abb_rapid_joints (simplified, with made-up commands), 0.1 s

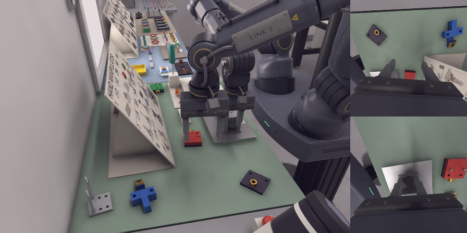R joints -13 64 53 102 -64 71 -170, 326 104 819, 0 0 -100, 100 -6 0, 31. L joints 8 22 13 98 -28 64 -80, 458 244 907, 0 0 -100, 99 -12 0, 72. Torso joints 430. Base. Camera 587 753 1323, -10 -82 -56, -99 14 -4
T_ROB_R: MoveAbsJ [-12.7,64.0,52.8,102.3,-64.0,71.4,-169.9], v10, fine, tool0;
T_ROB_R: g_MoveTo 31.3;
T_ROB_L: MoveAbsJ [8.0,22.4,12.5,98.3,-27.6,63.8,-80.0], v10, fine, tool0;
T_ROB_L: g_MoveTo 72.0;
Set_torso [429.6];
Set_base [0.0,0.0,0.0];

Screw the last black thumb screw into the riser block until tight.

T_ROB_R: MoveAbsJ [-12.7,63.9,52.9,102.3,-63.9,71.5,-169.8], v10, fine, tool0;
T_ROB_R: g_MoveTo 0.3;
